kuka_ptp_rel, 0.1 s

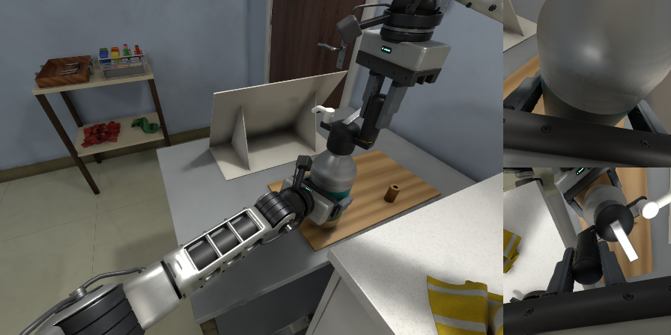R joints 106 62 -84 98 -79 109 -56, 427 -322 1113, 0 0 -100, 100 8 0, 30. L joints 46 -15 -72 59 -153 20 12, 470 -307 898, 43 -84 -34, -89 -46 0, 93. Torso joints 427. Base. Head -15 40. Camera 122 -22 1309, 74 -20 -64, -26 -97 0

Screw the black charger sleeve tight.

R: PTP_REL {A1 0.01, A2 -0.06, A3 -0.03, A4 0.02, A5 -0.04, A6 0.04, A7 12.23}
R: GRIP(0.0)
L: GRIP(83.2)
